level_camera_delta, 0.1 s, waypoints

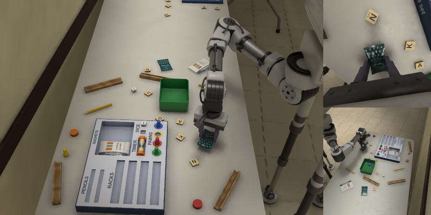R 178 1016 920, 0 100 0, -92 0 39, 44. Base. Camera 1056, 0 69 73, 100 -1 0

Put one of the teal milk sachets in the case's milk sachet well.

R430456509500533500502 B500501500
